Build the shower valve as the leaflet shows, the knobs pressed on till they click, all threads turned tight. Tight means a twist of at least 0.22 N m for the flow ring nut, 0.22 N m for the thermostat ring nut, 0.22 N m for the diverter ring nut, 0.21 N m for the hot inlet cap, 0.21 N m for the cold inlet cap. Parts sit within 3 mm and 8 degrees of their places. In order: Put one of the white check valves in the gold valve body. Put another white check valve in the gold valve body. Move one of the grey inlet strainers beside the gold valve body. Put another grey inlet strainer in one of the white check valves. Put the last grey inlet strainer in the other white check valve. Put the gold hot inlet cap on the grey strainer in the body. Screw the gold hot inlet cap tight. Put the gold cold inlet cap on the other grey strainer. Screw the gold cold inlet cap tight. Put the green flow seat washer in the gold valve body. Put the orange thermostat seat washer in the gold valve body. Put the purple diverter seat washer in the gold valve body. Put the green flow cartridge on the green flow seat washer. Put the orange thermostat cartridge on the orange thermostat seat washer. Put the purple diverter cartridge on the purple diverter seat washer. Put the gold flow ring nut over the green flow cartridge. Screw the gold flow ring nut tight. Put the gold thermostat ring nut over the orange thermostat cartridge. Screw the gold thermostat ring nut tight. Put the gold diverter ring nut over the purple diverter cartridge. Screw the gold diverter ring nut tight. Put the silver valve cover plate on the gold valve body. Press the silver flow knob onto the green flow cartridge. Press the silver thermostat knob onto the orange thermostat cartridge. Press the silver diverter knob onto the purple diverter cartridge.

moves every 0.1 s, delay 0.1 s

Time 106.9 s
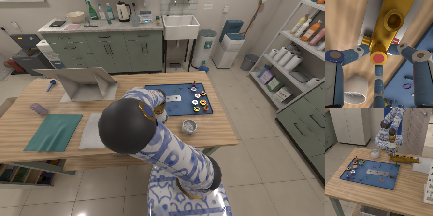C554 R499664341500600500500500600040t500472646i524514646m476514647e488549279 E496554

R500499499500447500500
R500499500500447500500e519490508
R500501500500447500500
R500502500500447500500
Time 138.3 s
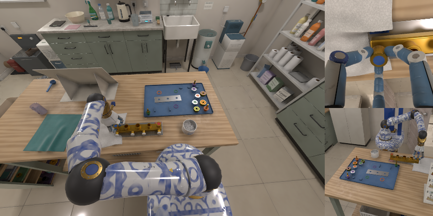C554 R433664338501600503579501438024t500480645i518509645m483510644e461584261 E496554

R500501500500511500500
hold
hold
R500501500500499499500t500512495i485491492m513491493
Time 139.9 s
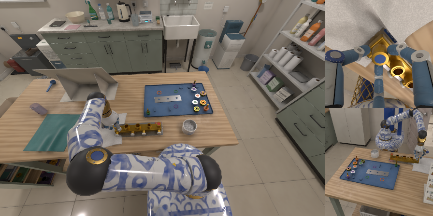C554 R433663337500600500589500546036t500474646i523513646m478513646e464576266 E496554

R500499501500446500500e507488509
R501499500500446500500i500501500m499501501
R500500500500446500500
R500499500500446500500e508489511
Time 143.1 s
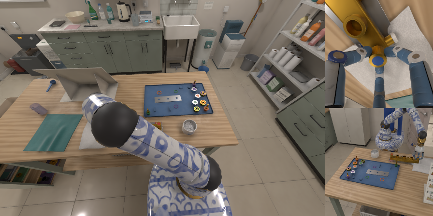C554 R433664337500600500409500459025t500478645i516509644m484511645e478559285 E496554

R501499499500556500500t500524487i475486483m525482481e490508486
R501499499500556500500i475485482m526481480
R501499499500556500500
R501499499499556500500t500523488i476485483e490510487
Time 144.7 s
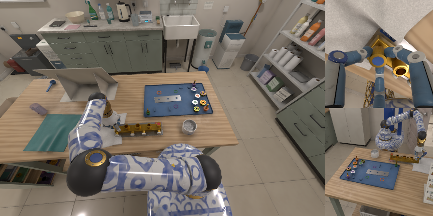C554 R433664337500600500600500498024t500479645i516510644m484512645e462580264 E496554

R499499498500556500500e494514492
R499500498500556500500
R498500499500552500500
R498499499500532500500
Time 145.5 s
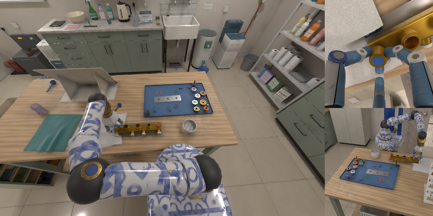C554 R433665337500600500557500418024t500478645i516509644m484511645e460586261 E496554

R499499499500498500500t500506498i493496497m506494497
R499499500500497500500t500499500i501500500m499500500
R498499500499494500500t500499500i501501500m499501500e499502501
R499499500499475500500t500499500i501501500m498501500
R500498500500455501500t500498500m498501500
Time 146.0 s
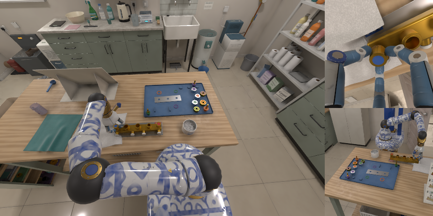C554 R433664337500600500566500424029t500476646i520512645m483512645e460586262 E496554

R500497500500447501500i500499499m498501500e506487503
R500497500501446500500t500499500
R500499500500446500500
R500499500500446500500i499498499e506487507
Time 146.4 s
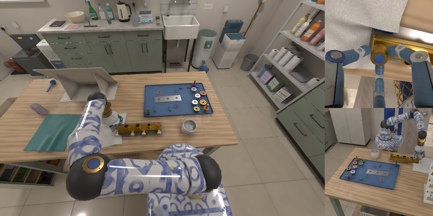C554 R433663337500600500600500495032t500475646i520512645m481513645e463579265 E496554

R500499500500446500500
R500499500500446500500e506488507
R500499500500446501500
R500500500500446501500
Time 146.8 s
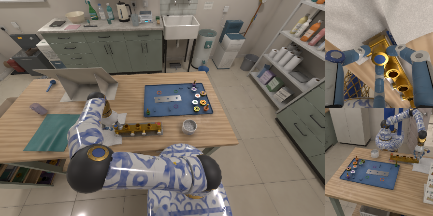C554 R433663337500600500578500563032t500475646i521512645m481513645e465575267 E496554

R500500500500446500500e507489509
R500499500500446500500
R500499500500445500500i498499500
R501499500500446500500i499500500e508489510
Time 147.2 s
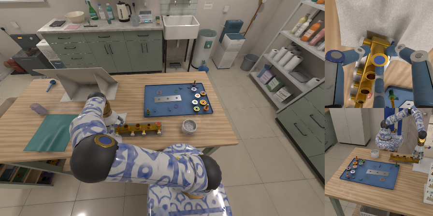C554 R433663337500600500494500600032t500475646i520511644m480513645e470568273 E496554

R500500500500446500500
R500500499500446500500
R500499500500446500500e508491511
R500499500500446500500
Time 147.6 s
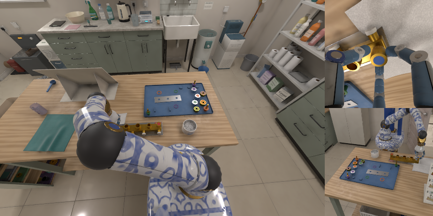C554 R433664337500600500429500570032t500475646i519511645m480513645e473564276 E496554

R500500499500446500500
R501500500500446500500e509493512
R501500500500446500500
R500501500500446500500e507495512
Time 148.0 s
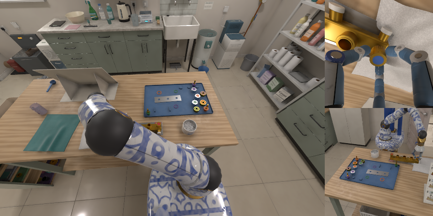C554 R433664337500600500400500494032t500475646i519511644m480513645e476560281 E496554

R500502500500446500500i501501501
R500502500500450500500i502501501m499500500
R500500500500469500500t500499500i503502501m497501501
Rt500498501i503502501
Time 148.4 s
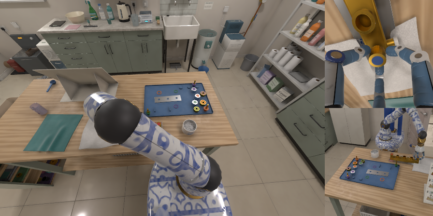C554 R433665337500600500436500423032t500475646i520512645m480513645e480558287 E496554

Ri503502501m497501501
hold
Rt500502500i499499501m501498501
Rt500505500i497498500m503497500
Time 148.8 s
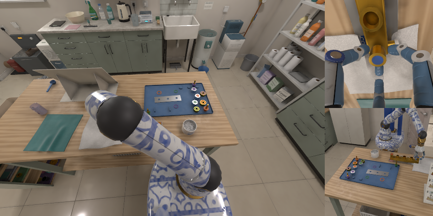C554 R432664337500600500443501418038t500473647i523514646m477514646e480558288 E496554

R500500500500501500500t500505500i496498500m504497500
R500500500500502500500t500504499i495497498m505497498
R500500500500502500500t500513494i484490492m516491492
R500500499500502500500t500522488i474485483m526485483
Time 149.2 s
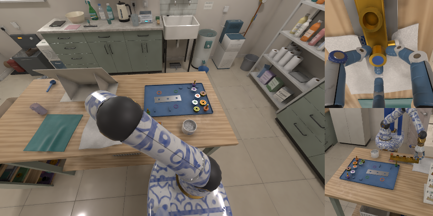C554 R432664337500600500441501419028t500477647i518511645m481511646e480558288 E496554

R500500499500502500500t500519490i479488487m522487486
R500499500499502500500t500520490i479488487m523487486
R500499500499504500500t500521489i477487485m524486484
R500499499500514500500i476486485m525485484e497501493
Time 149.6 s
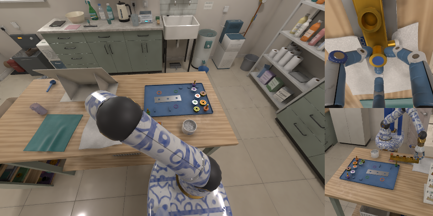C554 R432665337500600500438500422024t500479645i517509644m484510645e480558288 E496554

R501499499500527500500m524485484
R501499499500541500500i476487485
R501499499500551500500e491506486
R501499499500556500500
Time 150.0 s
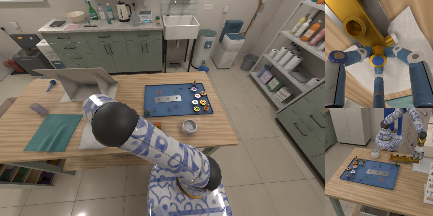C554 R433665337500600500405500469024t500479645i516510644m483510645e477560283 E496554

R500499499500557500500
R501500499500556500500t500520490i478487485m524485484e490509487
R501500499500556500500
R501499499499557500500
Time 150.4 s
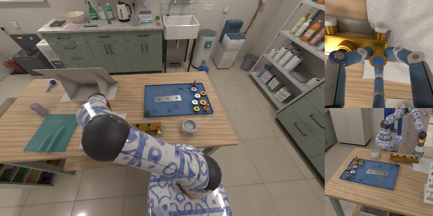C554 R433665337500600500415500552024t500479645i516510644m483510645e473564278 E496554

R501499499499557500500e490511487
R501500498500557499500
R500500498500556499500t500518491i478486486m522485485
R500499498500556500500e491512488
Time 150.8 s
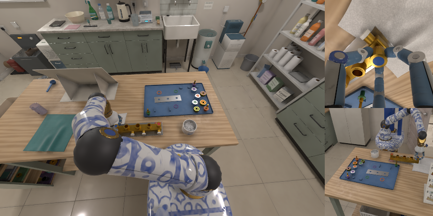C554 R433665337500600500485500599024t500480645i516510644m483511645e469569272 E496554

R500499498500557500500
R500500498500557500500e491514488
R500500498500556500500
R500500498500556500500i478487486m521484485
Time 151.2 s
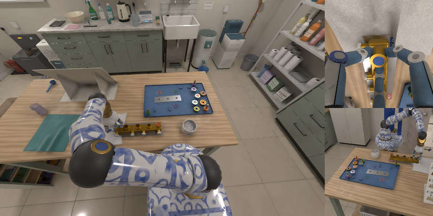C554 R433665337500600500557500582024t500480645i517510645m483511645e466573268 E496554

R500500498500557500500e492515492
R500500498499557500500
R499499498500556500500e493515492
R499499499500556500500
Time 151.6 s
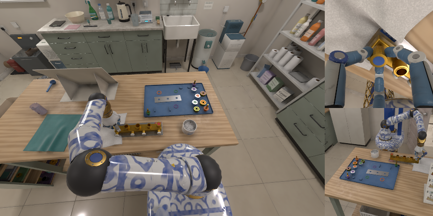C554 R433665337500600500600500509024t500480645i517510645m484510645e463579265 E496554

R499500499500557500500e494514494
R499500499500557500500
R499500499500552500500e495513495
R499500499500532500500
